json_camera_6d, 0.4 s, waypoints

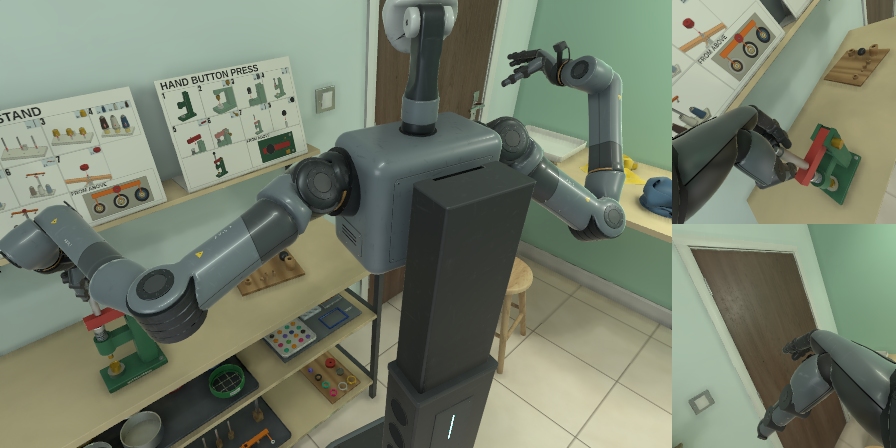R 476 -419 1203, -76 9 64, 39 -72 57, 96, tips 17 -13 122, 29 106 124, 6 107 125, -18 107 121. L -554 146 980, 1 85 53, 20 52 -83, 21, tips 16 -28 123, 25 -66 125, 6 -65 125, -13 -40 66. Base. Camera 946, -1 -84 -54
{"right": {"position": [0.476, -0.419, 1.203], "rotation": [-0.515, -0.686, -0.514, 0.394, -0.722, 0.568], "gripper": 0.096, "thumb": [0.017, -0.013, 0.122], "index": [0.029, 0.106, 0.124], "middle": [0.006, 0.107, 0.125], "ring": [-0.018, 0.107, 0.121]}, "left": {"position": [-0.554, 0.146, 0.980], "rotation": [0.980, -0.112, 0.163, 0.198, 0.522, -0.830], "gripper": 0.021, "thumb": [0.016, -0.028, 0.123], "index": [0.025, -0.066, 0.125], "middle": [0.006, -0.065, 0.125], "ring": [-0.013, -0.040, 0.066]}, "base": [0.000, 0.000, 0.000]}

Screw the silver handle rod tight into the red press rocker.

{"right": {"position": [0.476, -0.419, 1.204], "rotation": [-0.515, -0.686, -0.514, 0.394, -0.722, 0.569], "gripper": 0.096, "thumb": [0.017, -0.013, 0.122], "index": [0.029, 0.106, 0.124], "middle": [0.006, 0.107, 0.125], "ring": [-0.018, 0.107, 0.121]}, "left": {"position": [-0.553, 0.144, 0.982], "rotation": [0.518, -0.467, 0.717, 0.855, 0.280, -0.436], "gripper": 0.021, "thumb": [0.016, -0.027, 0.124], "index": [0.025, -0.065, 0.125], "middle": [0.006, -0.065, 0.124], "ring": [-0.013, -0.040, 0.066]}, "base": [0.000, 0.000, 0.000]}
